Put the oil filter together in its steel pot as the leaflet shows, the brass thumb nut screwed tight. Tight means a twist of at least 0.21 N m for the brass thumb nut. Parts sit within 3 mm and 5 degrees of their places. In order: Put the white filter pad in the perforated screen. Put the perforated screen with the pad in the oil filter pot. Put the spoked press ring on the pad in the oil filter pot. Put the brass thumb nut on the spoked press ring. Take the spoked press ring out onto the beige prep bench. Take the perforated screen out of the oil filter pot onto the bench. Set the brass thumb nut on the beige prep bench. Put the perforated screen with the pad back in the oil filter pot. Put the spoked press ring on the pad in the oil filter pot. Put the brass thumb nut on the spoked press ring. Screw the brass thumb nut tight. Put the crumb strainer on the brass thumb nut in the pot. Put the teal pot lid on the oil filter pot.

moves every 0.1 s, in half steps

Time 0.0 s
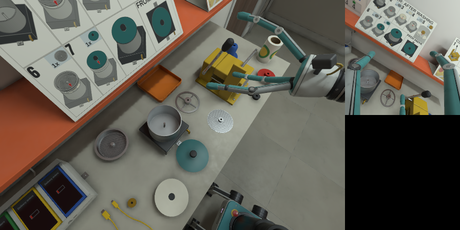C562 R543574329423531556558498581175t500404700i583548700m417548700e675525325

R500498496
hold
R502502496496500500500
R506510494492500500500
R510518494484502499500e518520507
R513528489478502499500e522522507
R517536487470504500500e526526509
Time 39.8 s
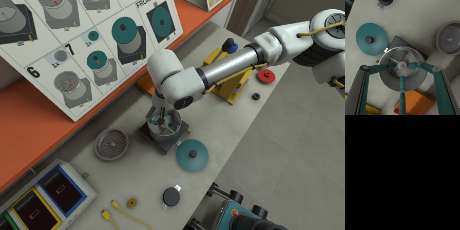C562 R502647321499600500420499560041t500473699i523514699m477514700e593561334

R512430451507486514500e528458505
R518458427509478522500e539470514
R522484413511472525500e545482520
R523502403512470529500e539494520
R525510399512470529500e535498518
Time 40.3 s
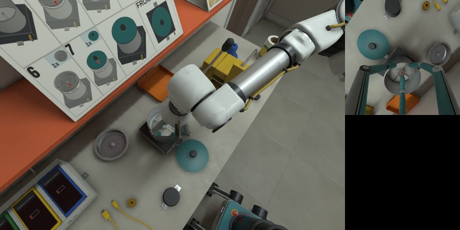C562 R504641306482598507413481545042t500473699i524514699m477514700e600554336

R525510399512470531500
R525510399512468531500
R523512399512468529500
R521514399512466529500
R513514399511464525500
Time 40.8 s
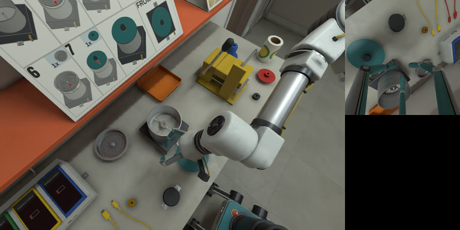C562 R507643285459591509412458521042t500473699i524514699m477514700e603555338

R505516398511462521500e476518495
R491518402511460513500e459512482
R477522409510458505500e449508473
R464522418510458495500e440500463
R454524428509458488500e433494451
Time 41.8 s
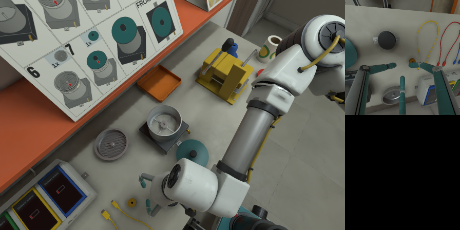C562 R491653256470595497411471464042t500473699i524514699m477514700e577555319

R430520465508470468500
R430520465508470470500
R430522463508468470500t500499500i501500500m499500500
R434532465508470470500
R440542467509472472500
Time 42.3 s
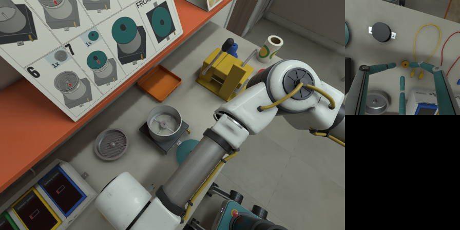C562 R477659249494600498418494444043t500472699i524514699m476514700e560564299

R461548476505482482500
R481544487504490492500e474542451
R496530498e491518482
R502516500
R500506500
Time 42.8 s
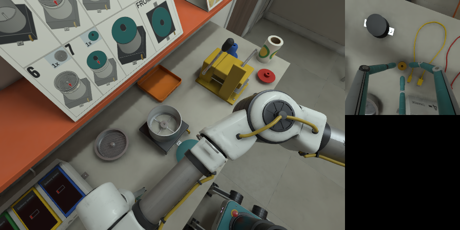C562 R474667247500600500421500439043t500472699i524514699m476514700e554572288

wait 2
R502498498
hold
R502500498
R500510500
R498522502
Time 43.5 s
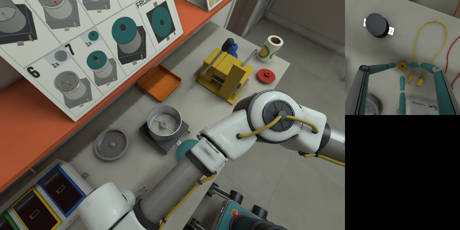C562 R474668247500600500421500439043t500472699i524514699m476514700e554572288

R498530500
R500532500
R502532498
R502528498
R500520498
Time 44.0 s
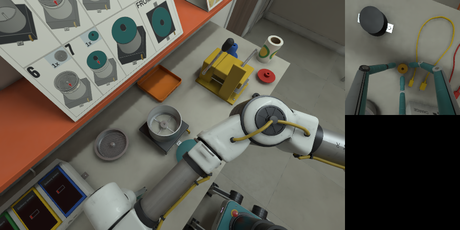C562 R473675247500600500421500439043t500472699i524514699m476514700e553577287

hold
hold
hold
hold
Rt500504500i496498500m505497500
hold
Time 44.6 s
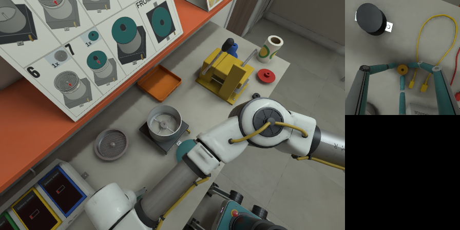C562 R473676247500600500421500439038t500474699i522513699m478512700e553578287

Rt500504500i496498500m505497500
R502498498t500504500i496498500m505497500
Rt500504500i496498500m505498500
Rt500504500i496498500m501500499
Ri495497498m506497498
Rt500510497i486491495m516491494
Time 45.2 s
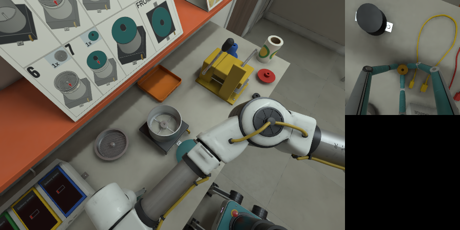C562 R473676247500600500421500439029t500479699i519511700m482510700e553578287

Rt500514495i481489492m520488492
Ri482490493m519489493
R502488498m517489493
R502472498i483489494
R502448504500498500500e504470504
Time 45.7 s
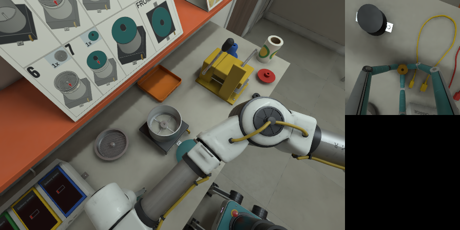C562 R473675247500600500421500439026t500480699i517511699m484509699e553577288

R507430514500492500500
R516424535500482500500t500514496i482488493m519489493
R527432561500468500500t500516495i479486492m521487492
R534446582500458500500t500518494i477484490m524486490
R537454592500454500500t500519493i476484489m525485489e542474576
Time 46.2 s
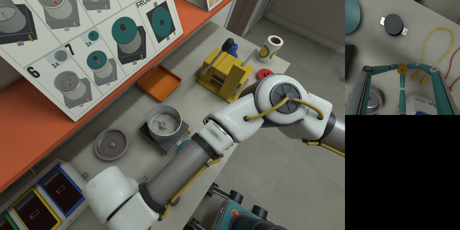C562 R477662256500600500432500427026t500480699i517511699m485509699e558569297

R537458594500454500500i476484490m524485490e546474574
R539460594500452498500
R539462594500452498500
R537462594500452498500
R537462592502454500500e549490560
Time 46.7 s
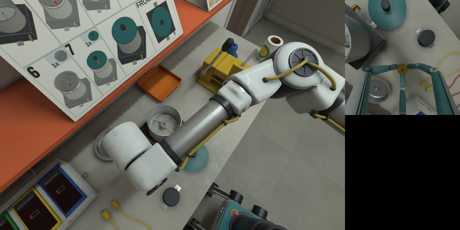C562 R485654277500600499461499408025t500480698i517511699m485509699e569564313

R537462592502452500500e551490557
R537462592502452500500e551488552
R539462592500452498500e551492550
R537462592500454498500e554496547
R539462592500454498500e552498545
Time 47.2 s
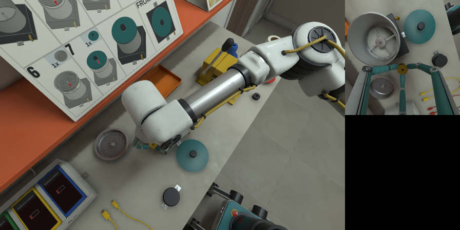C562 R493646297500600499495499400025t500480698i517511699m485509699e580562325

R539462592502452500500t500519494i476483489e552500543
R539462596502452500500t500517495i476481489m524483489e550496540
R539474596502456500500i476483490m528482488e548498536
R532496584500462500500t500508499i484493495m518491493
R523512555500472500500t500509498
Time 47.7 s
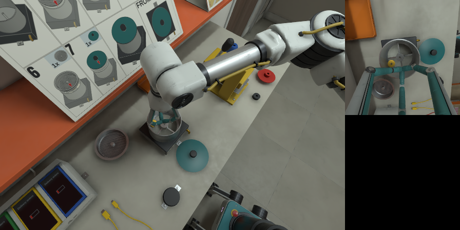C562 R500640317500600499528499404000t500493694i505500695m496501695e592561333

R513520527502484500500t500493505i504505505m497503504
Rt500495504i502503504m498502503
R500502496502498500500t500497504i500502503m500501503
Rt500503501i497499501m503499501
Rt500504500i496498500m504498500
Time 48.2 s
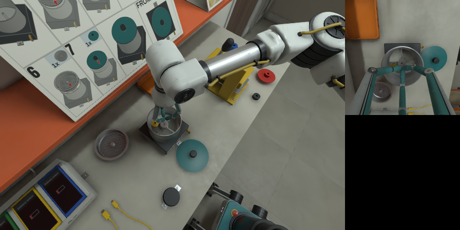C562 R502643321500600500535500406002t500490700i506503700m495503700e593563335

R500498498t500506500i496498500
Rt500505500
Rt500503499i495498498m505497498
R502498496500510500500t500500499i497499498m503498498
R502496498500528500500t500491499i506503499m494503499
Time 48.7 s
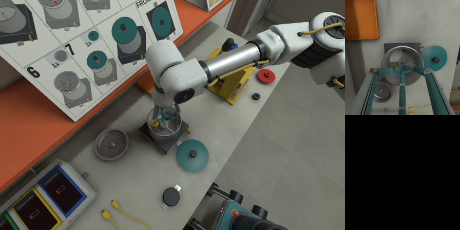C562 R502643321500600500533500405000t500492700i506503700m495503700e593563335

R502496498500556500500t500482500i515509500m484509500
R500496500500586500500t500481500i518511500m481511500e498490496
R500498498500606500500m487508500
R500498498500614500500
R502498496500616500500e498490496
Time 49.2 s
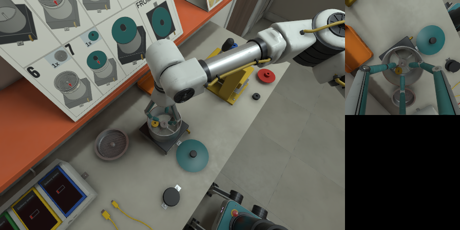C562 R502643321500600500467500405043t500472699i524514700m476514700e593561334

R502498496500618500500
R500496496500618500500e494484492
R502496498500618498500
R500496498500618500500e496484492
R502498496500618500500
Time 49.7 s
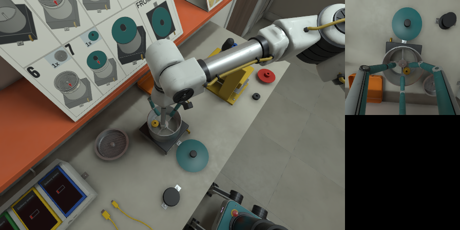C562 R502643321500600500407500464043t500472699i524514700m476514700e593558333

R500498498500610500500e498484492
R502496498500596500500
R502506498500570500500
R502522498
R502538496500516500500
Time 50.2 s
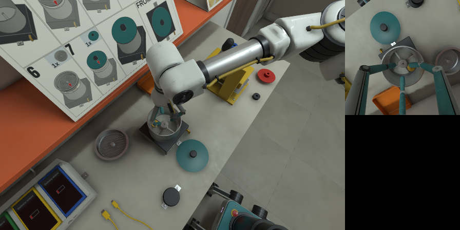C562 R502645321500600500402500518043t500472699i524514700m476514700e593555332

R500552496
R500554496e490526503
R502552498e488522501
R502542498
R502534496
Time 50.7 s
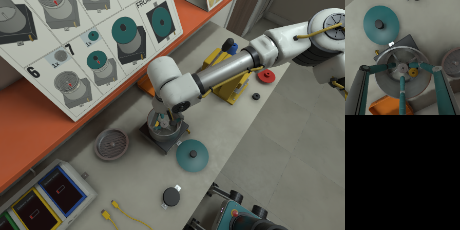C562 R502656321500600500402500520043t500472699i524514700m476514700e591559332

R500524496
R500514498
R500506498
hold
hold
hold
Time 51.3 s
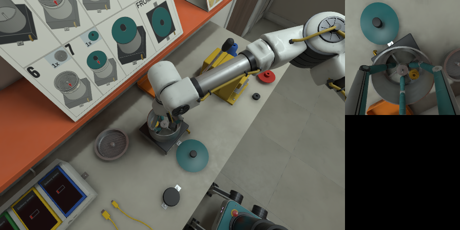C562 R502659321500600500402500520043t500472699i524514700m476514700e590561333

Rt500503500i497498500m503498500
Rt500505500i495497500m505497500
Rt500505500
Rt500505500i495497500m505497500
Rt500505500i495497500m505497500
